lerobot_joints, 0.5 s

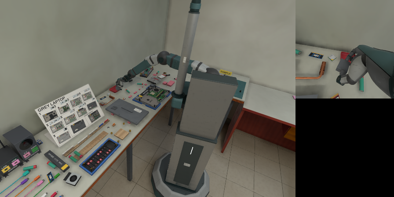R joints -75 77 56 5 32, 232 745 888, -27 23 -93, 65 76 0, 21, tips 16 22 106, 17 71 108, 7 44 63. Torso joints 771. Base. Camera -966 135 1737, 79 21 -58, 29 -96 5
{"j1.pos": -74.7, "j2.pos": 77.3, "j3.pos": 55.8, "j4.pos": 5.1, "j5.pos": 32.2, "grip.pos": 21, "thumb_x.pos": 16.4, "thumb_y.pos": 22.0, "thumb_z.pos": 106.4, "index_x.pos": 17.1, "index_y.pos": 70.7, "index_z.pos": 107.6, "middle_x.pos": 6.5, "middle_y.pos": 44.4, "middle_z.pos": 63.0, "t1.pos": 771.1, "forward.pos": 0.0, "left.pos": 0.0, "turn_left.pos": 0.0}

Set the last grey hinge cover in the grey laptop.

{"j1.pos": -74.7, "j2.pos": 76.1, "j3.pos": 56.6, "j4.pos": 5.8, "j5.pos": 32.2, "grip.pos": 6, "thumb_x.pos": 16.4, "thumb_y.pos": 25.5, "thumb_z.pos": 105.2, "index_x.pos": 17.9, "index_y.pos": 65.8, "index_z.pos": 106.1, "middle_x.pos": 6.5, "middle_y.pos": 44.4, "middle_z.pos": 62.8, "t1.pos": 771.1, "forward.pos": 0.4, "left.pos": 0.0, "turn_left.pos": 0.0}
